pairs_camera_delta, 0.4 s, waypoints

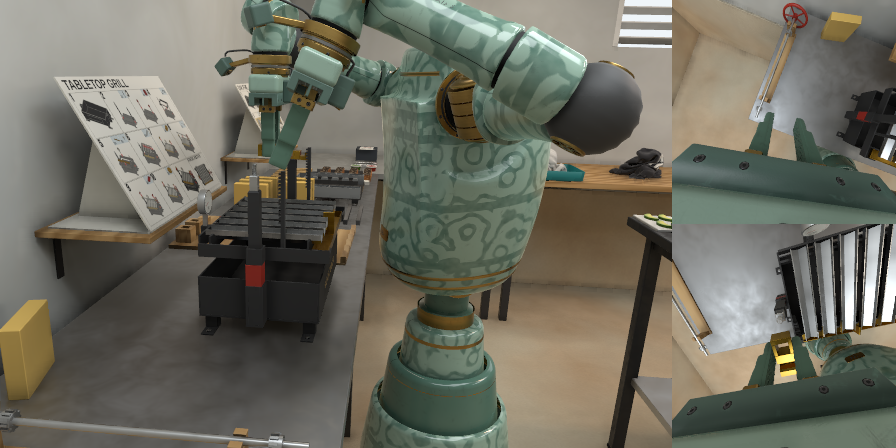R -111 -128 929, -2 96 26, 10 -26 96, 24. L -64 -80 644, -40 90 16, -6 -20 98, 28. Base. Camera 484, 3 -96 -27

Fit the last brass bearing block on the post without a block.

R: position x=-23 y=+12 z=+7 rotation rx=+0.1 ry=+0.6 rz=-0.3 grip=-24
